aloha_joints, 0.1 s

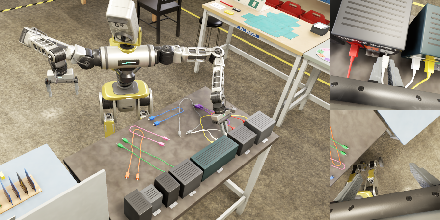R joints -2 119 25 114 125 -97 33, 321 -338 337, 0 0 -100, 0 -100 0, 110. L joints 88 89 -109 107 56 -53 62, 425 501 63, 43 24 -87, 48 -87 0, 15. Torso joints 448. Base. Camera 1575 -195 1289, -73 21 -65, 22 97 8
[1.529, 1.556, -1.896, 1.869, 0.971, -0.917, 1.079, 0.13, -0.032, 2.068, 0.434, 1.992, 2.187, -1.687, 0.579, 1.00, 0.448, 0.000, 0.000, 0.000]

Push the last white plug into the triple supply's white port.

[1.525, 1.524, -1.890, 1.814, 0.996, -0.902, 1.054, 0.00, -0.039, 2.074, 0.437, 1.989, 2.189, -1.683, 0.578, 1.00, 0.448, 0.000, 0.000, 0.000]
